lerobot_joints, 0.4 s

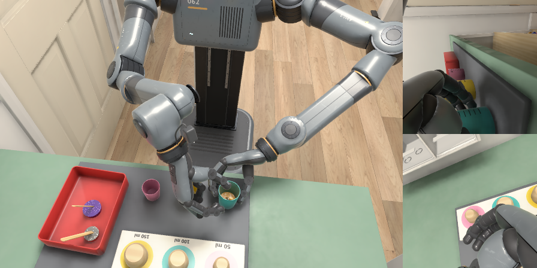R joints 60 14 -28 80 51 -81 94, 681 91 152, -15 82 -55, 81 -22 -55, 34, tips 17 21 124, 26 72 125, 6 72 124, -13 40 66. L joints 63 75 -87 110 3 3 11, 617 107 42, 80 -16 -59, 17 98 -3, 45, tips 17 -13 124, 26 -72 125, 6 -77 124, -15 -74 121. Torso joints 510. Camera 976 98 752, -60 -10 -79, -17 99 0
{"right_j1.pos": 59.7, "right_j2.pos": 14.4, "right_j3.pos": -28.2, "right_j4.pos": 79.7, "right_j5.pos": 50.6, "right_j6.pos": -80.7, "right_j7.pos": 93.8, "right_grip.pos": 35, "right_thumb_x.pos": 16.9, "right_thumb_y.pos": 21.4, "right_thumb_z.pos": 123.5, "right_index_x.pos": 25.8, "right_index_y.pos": 71.9, "right_index_z.pos": 124.8, "right_middle_x.pos": 5.6, "right_middle_y.pos": 72.0, "right_middle_z.pos": 124.3, "right_ring_x.pos": -13.1, "right_ring_y.pos": 40.3, "right_ring_z.pos": 66.3, "left_j1.pos": 63.0, "left_j2.pos": 75.2, "left_j3.pos": -87.3, "left_j4.pos": 110.1, "left_j5.pos": 3.2, "left_j6.pos": 2.9, "left_j7.pos": 10.5, "left_grip.pos": 47, "left_thumb_x.pos": 16.9, "left_thumb_y.pos": -13.4, "left_thumb_z.pos": 123.5, "left_index_x.pos": 25.8, "left_index_y.pos": -72.4, "left_index_z.pos": 125.0, "left_middle_x.pos": 5.6, "left_middle_y.pos": -76.9, "left_middle_z.pos": 124.4, "left_ring_x.pos": -15.0, "left_ring_y.pos": -73.5, "left_ring_z.pos": 121.0, "t1.pos": 510.4}

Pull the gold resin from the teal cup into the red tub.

{"right_j1.pos": 59.8, "right_j2.pos": 14.3, "right_j3.pos": -28.3, "right_j4.pos": 79.5, "right_j5.pos": 50.5, "right_j6.pos": -80.6, "right_j7.pos": 93.8, "right_grip.pos": 36, "right_thumb_x.pos": 17.0, "right_thumb_y.pos": 21.0, "right_thumb_z.pos": 123.1, "right_index_x.pos": 26.3, "right_index_y.pos": 71.9, "right_index_z.pos": 124.8, "right_middle_x.pos": 5.6, "right_middle_y.pos": 72.0, "right_middle_z.pos": 124.3, "right_ring_x.pos": -13.4, "right_ring_y.pos": 41.1, "right_ring_z.pos": 65.5, "left_j1.pos": 52.2, "left_j2.pos": 74.7, "left_j3.pos": -74.9, "left_j4.pos": 105.8, "left_j5.pos": 12.0, "left_j6.pos": 18.2, "left_j7.pos": 11.3, "left_grip.pos": 23, "left_thumb_x.pos": 21.0, "left_thumb_y.pos": -59.1, "left_thumb_z.pos": 108.4, "left_index_x.pos": 23.9, "left_index_y.pos": -49.4, "left_index_z.pos": 117.3, "left_middle_x.pos": 5.6, "left_middle_y.pos": -60.8, "left_middle_z.pos": 120.4, "left_ring_x.pos": -14.5, "left_ring_y.pos": -67.8, "left_ring_z.pos": 119.6, "t1.pos": 510.5}
